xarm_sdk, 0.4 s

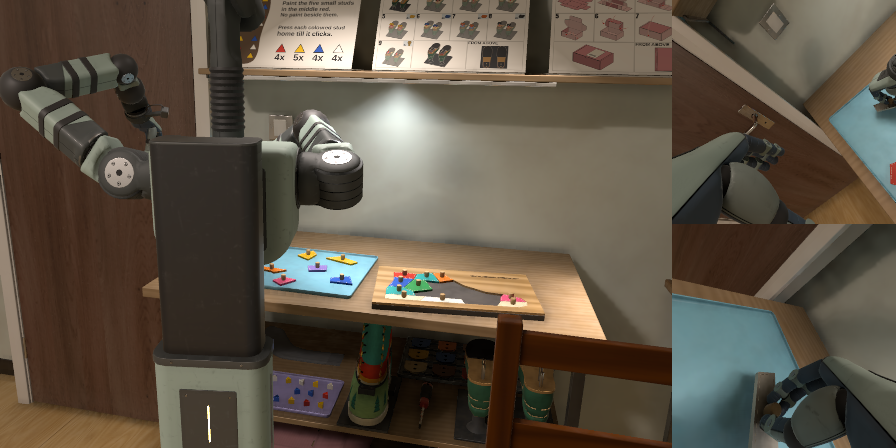R 581 60 840, -1 -1 -100, 98 22 -1, 8, tips 13 27 104, 20 48 105, 5 46 105, -9 34 54. L 441 301 1116, 0 0 -100, -100 0 0, 81, tips 13 10 103, 18 -89 104, 3 -89 105, -11 -90 102. Base. Camera -1097 -281 1364, 96 6 -26, 6 -100 2
right.set_servo_cartesian([581.0, 60.2, 839.8, -179.3, 0.3, 102.5])
right.set_gripper_position(81)
right.move_thumb(12.9, 26.8, 104.2)
right.move_index(20.2, 48.2, 105.3)
right.move_middle(5.4, 46.0, 105.2)
right.move_ring(-8.6, 33.6, 54.3)
left.set_servo_cartesian([440.6, 300.6, 1116.0, 179.9, 0.0, -90.0])
left.set_gripper_position(850)
left.move_thumb(12.6, 10.3, 103.3)
left.move_index(17.8, -89.0, 104.3)
left.move_middle(3.4, -89.5, 105.3)
left.move_ring(-10.6, -90.1, 102.1)
base.move(0.0, 0.0, 0.0)

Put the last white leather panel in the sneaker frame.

right.set_servo_cartesian([554.3, 4.9, 853.5, -179.2, 0.4, 106.2])
right.set_gripper_position(54)
right.move_thumb(13.0, 28.0, 104.3)
right.move_index(19.4, 47.3, 105.6)
right.move_middle(5.3, 45.3, 104.9)
right.move_ring(-8.6, 33.6, 54.8)
left.set_servo_cartesian([440.5, 300.3, 1116.1, 179.9, 0.1, -90.0])
